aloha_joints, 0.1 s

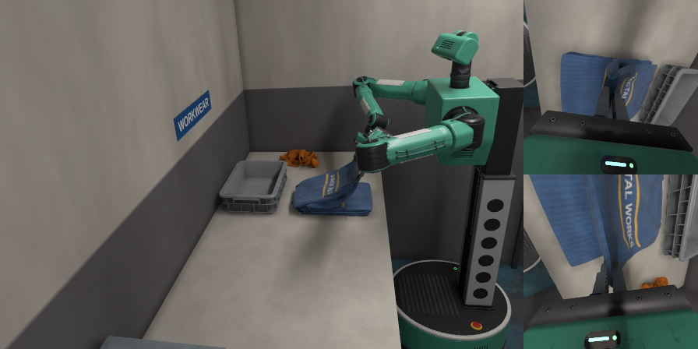R joints 90 35 -105 136 -127 87 15, 451 -108 180, 45 -1 -89, 89 -1 45, 8. L joints 90 33 -105 135 53 -86 16, 456 95 181, 45 0 -89, 89 0 45, 7. Torso joints 683. Base. Camera 505 1785 1016, 20 -88 -43, -98 -18 -9
[1.576, 0.583, -1.831, 2.351, 0.928, -1.501, 0.273, 0.06, 1.565, 0.615, -1.825, 2.374, -2.219, 1.519, 0.269, 0.07, 0.683, 0.000, 0.000, 0.000]

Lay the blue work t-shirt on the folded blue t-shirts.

[1.587, 0.579, -1.843, 2.365, 0.921, -1.502, 0.294, 0.05, 1.578, 0.610, -1.839, 2.385, -2.217, 1.517, 0.287, 0.06, 0.679, 0.000, 0.000, 0.000]
